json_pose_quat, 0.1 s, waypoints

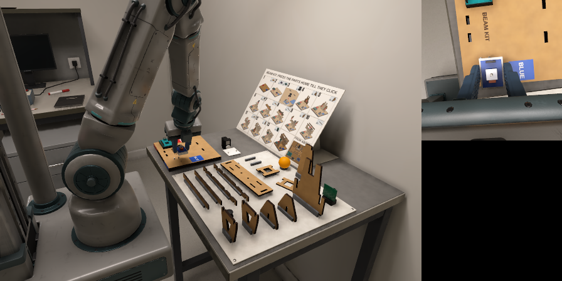R 333 273 934, 2 41 -91, 100 -4 0, 34. Base. Camera 63 -554 1370, 38 82 -43, 90 -43 -1
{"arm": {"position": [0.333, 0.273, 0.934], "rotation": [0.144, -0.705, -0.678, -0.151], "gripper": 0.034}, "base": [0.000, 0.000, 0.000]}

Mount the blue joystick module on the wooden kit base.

{"arm": {"position": [0.321, 0.284, 0.912], "rotation": [0.145, -0.700, -0.683, -0.150], "gripper": 0.000}}
